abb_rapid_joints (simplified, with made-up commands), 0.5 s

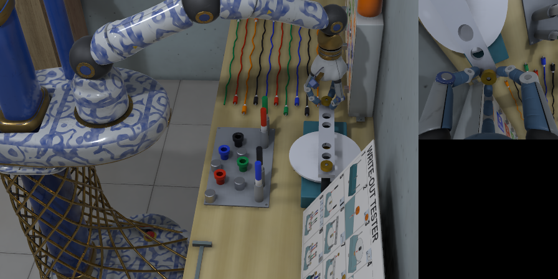R joints 4 56 21 61 -19 66 -107, 659 62 138, 0 0 -100, -53 85 0, 36, tips 0 -26 146, 22 13 146, -22 13 146. Torso joints 574. Base. Camera 544 -1331 1302, -11 72 -68, 99 8 -7
MoveAbsJ [4.5,55.8,21.1,61.2,-19.1,66.2,-106.5], v10, fine, tool0;
g_MoveTo 35.8;
Set_thumb [0.0,-26.0,146.2];
Set_index [22.4,13.0,146.2];
Set_middle [-22.4,12.9,146.4];
Set_torso [574.5];
Set_base [0.0,0.0,0.0];

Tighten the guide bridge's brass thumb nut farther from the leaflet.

MoveAbsJ [6.4,56.7,25.3,61.1,-23.1,66.8,-126.7], v40, fine, tool0;
g_MoveTo 24.2;
Set_thumb [0.0,-19.4,146.2];
Set_index [16.3,9.8,146.2];
Set_middle [-18.4,10.9,146.4];
